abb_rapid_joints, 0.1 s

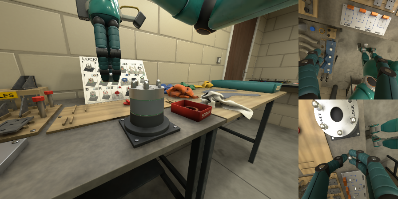R joints 102 64 -56 117 103 -101 -84, 413 -143 1017, 0 0 -100, -95 30 0, 1, tips 0 -10 145, 12 9 147, -12 9 147. L joints 27 135 19 85 -44 113 -72, 339 403 1263, 0 0 -100, 0 -100 0, 126, tips 0 75 145, 12 -74 147, -12 -74 147. Torso joints 434. Base. Head -40 15. Camera 175 -60 1020, 74 -62 -26, -64 -77 0
T_ROB_R: MoveAbsJ [101.7,63.5,-56.3,117.4,102.9,-101.3,-83.8], vmax, fine, tool0;
T_ROB_R: g_MoveTo 1.3;
T_ROB_R: Set_thumb [0.0,-9.5,145.2];
T_ROB_R: Set_index [11.5,9.1,146.8];
T_ROB_R: Set_middle [-11.5,8.7,146.6];
T_ROB_L: MoveAbsJ [27.2,135.0,18.8,85.0,-44.1,113.4,-72.1], vmax, fine, tool0;
T_ROB_L: g_MoveTo 126.1;
T_ROB_L: Set_thumb [0.0,75.1,145.4];
T_ROB_L: Set_index [11.5,-74.0,146.6];
T_ROB_L: Set_middle [-11.5,-74.0,146.5];
Set_torso [434.4];
Set_base [0.0,0.0,0.0];
Set_head [-40.0,15.0];

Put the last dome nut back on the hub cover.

T_ROB_R: MoveAbsJ [99.1,69.4,-51.7,120.6,105.3,-103.3,-106.1], vmax, fine, tool0;
T_ROB_R: g_MoveTo 0.0;
T_ROB_R: Set_thumb [0.0,-2.7,141.9];
T_ROB_R: Set_index [11.5,3.7,144.5];
T_ROB_R: Set_middle [-11.5,3.4,144.8];
T_ROB_L: MoveAbsJ [27.2,135.0,18.8,85.0,-44.0,113.4,-72.0], vmax, fine, tool0;
Set_base [0.0,-0.1,0.0];
